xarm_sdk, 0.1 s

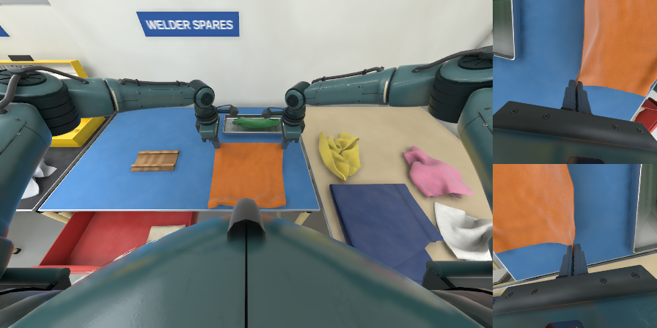R 555 -146 885, 6 1 -100, 100 -1 6, 2. L 553 113 891, 6 -7 -100, -100 0 -6, 2. Base. Head 0 52. Camera 105 0 1336, 62 0 -78, 0 -100 0
right.set_servo_cartesian([554.6, -146.0, 885.4, 176.7, -0.7, 89.7])
right.set_gripper_position(14)
left.set_servo_cartesian([553.0, 113.0, 891.5, -176.8, -3.8, -90.2])
left.set_gripper_position(15)
base.move(0.0, 0.0, 0.0)
head.move(0.0, 51.5)

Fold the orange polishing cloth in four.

right.set_servo_cartesian([552.4, -146.0, 886.9, 175.9, -0.7, 89.7])
right.set_gripper_position(0)
left.set_servo_cartesian([550.2, 113.0, 892.9, -176.0, -3.8, -90.5])
left.set_gripper_position(0)
